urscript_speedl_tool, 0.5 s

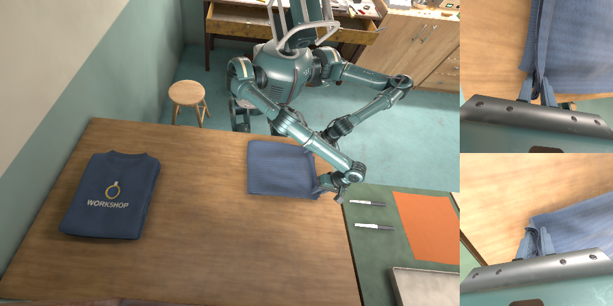R 429 845 355, -29 96 2, -95 -29 9, 17. L 437 844 563, -32 95 3, -94 -32 9, 16. Base. Camera 1663, 6 84 54, 100 -7 0

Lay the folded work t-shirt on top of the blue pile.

speedl(in_tool([0.000, 0.007, -0.001, -0.02, 0.00, 0.00]), a=5) # right
rq_move(239) # right
speedl(in_tool([0.000, 0.007, 0.000, -0.02, 0.00, 0.01]), a=5) # left
rq_move(241) # left
set_base([0.000, 0.000, 0.000])
